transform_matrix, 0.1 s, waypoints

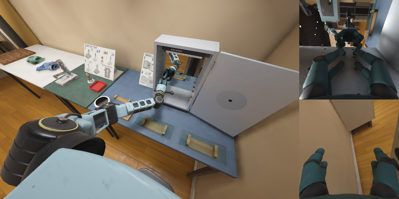R -76 -242 615, -89 -22 -40, -1 89 -46, 112, tips 19 -66 131, 19 66 131, -19 66 131, -19 -66 131. L 706 243 985, 97 24 -1, 0 -2 -100, 22, tips 19 19 131, 19 -19 131, -19 -19 131, -19 21 131. Base. Camera 121 30 1479, 56 33 -76, 50 -87 -1
right matrix: -0.458 -0.011 -0.889 -0.076 0.401 0.890 -0.218 -0.242 0.793 -0.456 -0.403 0.615; gripper: 0.112; thumb: 0.019 -0.066 0.131; index: 0.019 0.066 0.131; middle: -0.019 0.066 0.131; ring: -0.019 -0.066 0.131
left matrix: 0.237 -0.003 0.971 0.706 -0.971 -0.019 0.237 0.243 0.018 -1.000 -0.008 0.985; gripper: 0.022; thumb: 0.019 0.019 0.131; index: 0.019 -0.019 0.131; middle: -0.019 -0.019 0.131; ring: -0.019 0.021 0.131
base: 0.000 0.000 0.000

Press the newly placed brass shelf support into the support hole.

right matrix: -0.457 -0.011 -0.889 -0.076 0.406 0.887 -0.220 -0.240 0.791 -0.462 -0.401 0.616
left matrix: 0.251 -0.002 0.968 0.706 -0.968 -0.009 0.251 0.259 0.008 -1.000 -0.004 0.985; gripper: 0.021; thumb: 0.019 0.018 0.132; index: 0.019 -0.018 0.131; middle: -0.019 -0.020 0.131; ring: -0.019 0.018 0.130
